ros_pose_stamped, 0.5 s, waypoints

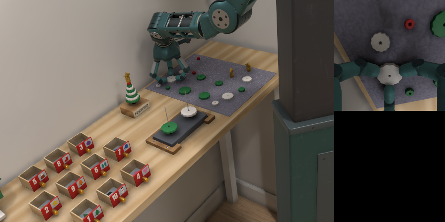R 466 297 855, 0 0 -100, -100 9 0, 34, tips 0 -26 136, 22 13 136, -22 13 136. Base. Camera -827 353 1592, 83 -1 -55, -13 -98 -17
pose: {position: {x: 0.4664, y: 0.2968, z: 0.8549}, orientation: {x: -0.673, y: 0.739, z: 0.002, w: 0.000}}
gripper: {position: 0.0343}
thumb: {thumb_x: 0.0000, thumb_y: -0.0256, thumb_z: 0.1357}
index: {index_x: 0.0220, index_y: 0.0127, index_z: 0.1359}
middle: {middle_x: -0.0219, middle_y: 0.0126, middle_z: 0.1358}
base: {forward: 0.0000, left: 0.0000, turn_left: 0.000}

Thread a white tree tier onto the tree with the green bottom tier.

pose: {position: {x: 0.4236, y: 0.3023, z: 0.9092}, orientation: {x: -0.672, y: 0.740, z: 0.002, w: 0.000}}
gripper: {position: 0.0193}
thumb: {thumb_x: 0.0000, thumb_y: -0.0237, thumb_z: 0.1354}
index: {index_x: 0.0180, index_y: 0.0107, index_z: 0.1348}
middle: {middle_x: -0.0190, middle_y: 0.0107, middle_z: 0.1347}
base: {forward: 0.0001, left: 0.0000, turn_left: 0.000}
